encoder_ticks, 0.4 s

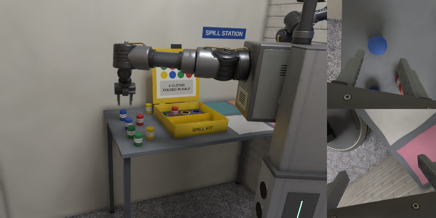R joints 132 17 -109 122 -63 31 111, 409 -109 1102, 0 0 -100, 100 -8 0, 110. L joints 109 86 -117 83 -63 -1 101, 447 699 915, 33 7 -94, 23 -97 1, 54. Torso joints 724. Base. Camera -846 469 1340, 94 1 -33, 2 -100 4
3550,2238,812,3438,1327,2402,3310,110,3290,3028,719,2997,1331,2033,3194,54,724,0,0,2048

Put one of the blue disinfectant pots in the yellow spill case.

3550,2238,812,3438,1327,2403,3310,110,3192,2983,683,2929,1462,2070,3198,54,724,0,0,2048
